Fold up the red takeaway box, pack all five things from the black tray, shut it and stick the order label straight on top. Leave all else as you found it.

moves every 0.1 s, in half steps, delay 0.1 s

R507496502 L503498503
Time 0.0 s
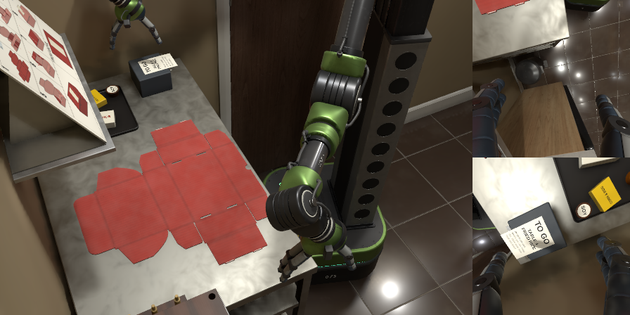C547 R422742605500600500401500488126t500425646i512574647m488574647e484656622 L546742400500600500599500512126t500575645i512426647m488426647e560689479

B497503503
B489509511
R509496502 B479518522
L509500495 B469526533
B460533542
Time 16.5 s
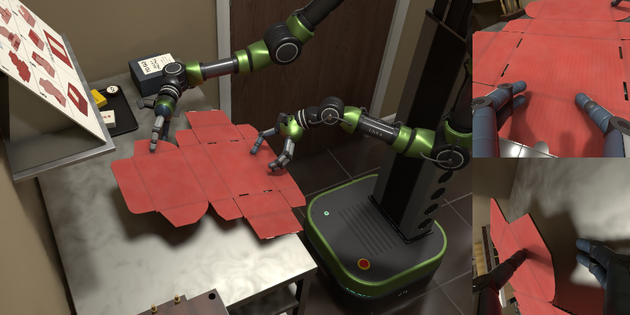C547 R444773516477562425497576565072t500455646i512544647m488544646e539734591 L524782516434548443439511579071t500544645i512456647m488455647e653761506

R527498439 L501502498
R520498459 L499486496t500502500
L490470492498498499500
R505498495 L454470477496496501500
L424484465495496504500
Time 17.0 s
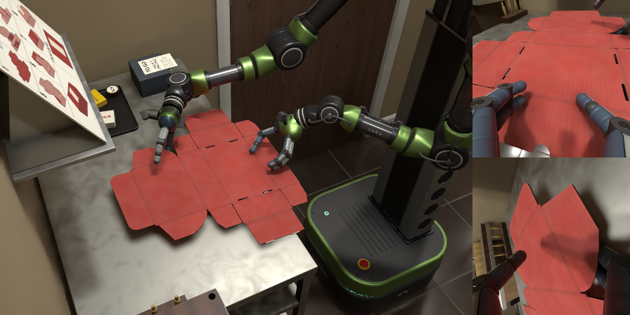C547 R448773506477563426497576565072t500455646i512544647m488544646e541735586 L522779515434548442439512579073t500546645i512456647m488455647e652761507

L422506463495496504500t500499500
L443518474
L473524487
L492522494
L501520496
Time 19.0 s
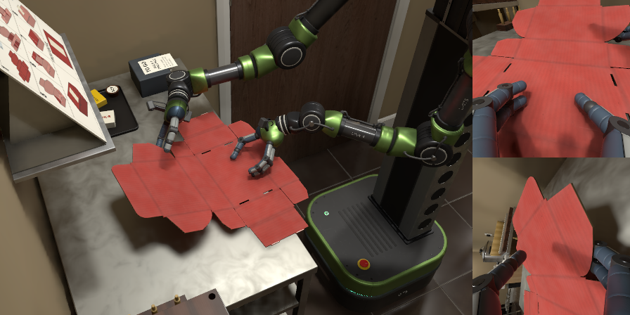C547 R454761505477543413464580549074t500455646i512546646m488547646e541736588 L509780509433544440436509577069t500543645i512456647m488457646e641760509

R550452524494468533500i500496500 Lt500508500m500499500
R552458525496468532500m500491500
R559462527494468533500m500491500 Lm500498500
R564464530495470535500 Lt500509500
R572470534494476537500i500498501m500490500
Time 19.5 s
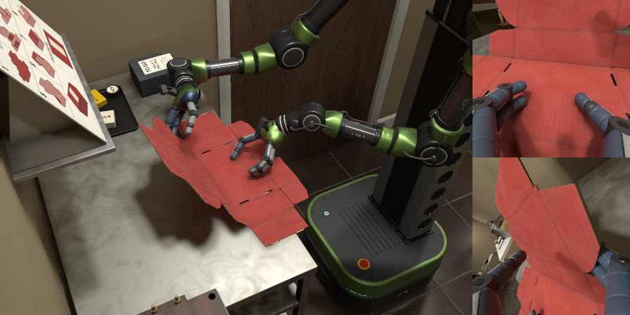C547 R465752511488535407436569534073t500455646i512543646m488547646e543738591 L509780509433544440436509577070t500543646i512456647m488457646e641760509

R578478537494482539500i500500501 Lm500498500
R581488538493486541500i500501500m500489500 Lt500510500m500499500
R581496538493490541500i500502500
R576506535491492542500m500489500
R571514532489496542500
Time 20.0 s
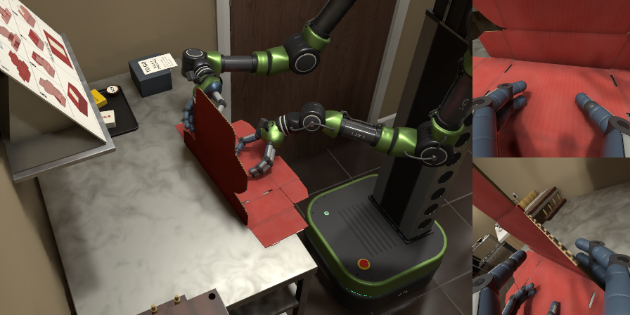C547 R481749519489527404415547523071t500455646i512543647m488542646e554747596 L509780509434544439437510577072t500545646i512456647m488456646e641761509

R566520528489498544500
R563526526489500544500 Lt500509499
R561532525487500543500m500493501
R560538523486500541500
R558542521486500539500 Lm500501500
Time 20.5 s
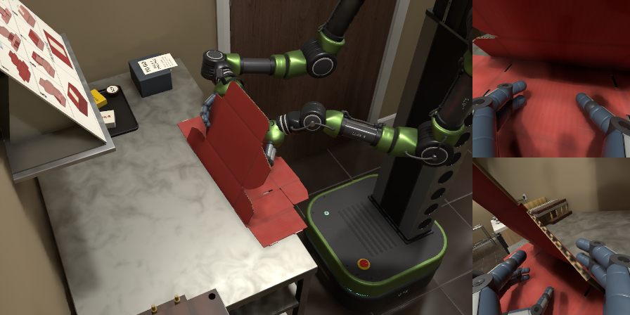C547 R494754526483512402404519519072t500455646i512544647m488544646e569755600 L510780510433544440437510577073t500545645i512456647m488455647e642761509

R555542518489500534500
R539532512493500521500 Lt500507501m500503500
R519514503
R491490488508500490500 Lm500504500
R468470475515500473500m500490500 Lt500503500m500502500
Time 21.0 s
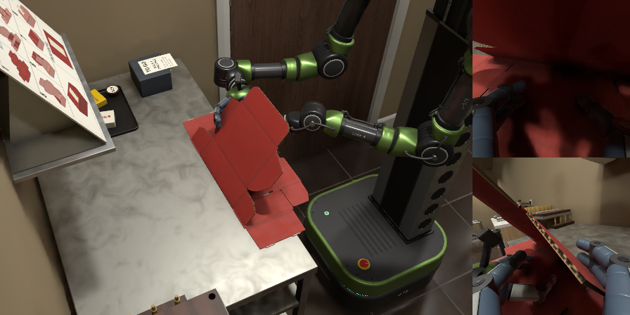C547 R501760530482501402402503518072t500455646i512544647m488545647e579758603 L510781510433544440437510577075t500547645i512456647m488454646e641761509

R454458467519500462500 Lt500496500i500503500m500504500
R449456464519500457500 Lt500492500i500505500m500506500
R444460463517500456500
R442466464515500456500m500494500 Li500502500
R440470464513500457500m500496500 Lt500498500i500499500m500505500
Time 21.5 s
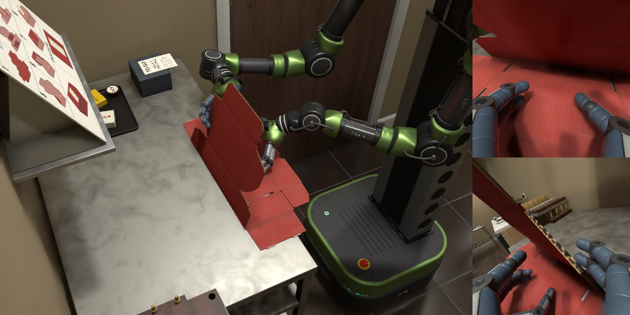C547 R490752524485518403406528519070t500455646i512544647m488540647e568754600 L509781510433544440437511577068t500543645i512461647m488454646e641760509

R440476464513502457500m500497500 Lt500499500i500498500m500504500
R433486460511504456500m500498500 Lt500501500i500497500m500503500
R426496458511508456500m500499500
R420506458509510456500m500500499
R415512463509514456500m500501500 Lm500502500
